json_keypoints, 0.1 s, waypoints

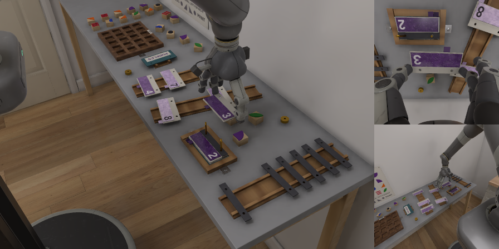R 652 -117 99, 1 2 -100, -8 100 2, 114, tips 0 -71 176, 30 95 176, 0 66 179, -30 95 176. Camera 297 -844 723, 23 72 -66, 93 -36 -7
{"arm": {"points": [650.4, -119.1, 219.4, 657.4, -183.5, 98.3, 646.8, -50.3, 100.6], "thumb": [0.0, -70.9, 175.9], "index": [30.3, 95.0, 176.4], "middle": [0.0, 66.1, 178.7], "ring": [-30.3, 94.7, 176.0]}}

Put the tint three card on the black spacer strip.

{"arm": {"points": [593.6, -160.0, 210.0, 600.0, -217.8, 89.2, 588.4, -98.8, 90.8], "thumb": [0.0, -51.7, 177.3], "index": [30.3, 94.4, 176.7], "middle": [0.0, 37.3, 177.7], "ring": [-30.3, 94.1, 175.9]}}
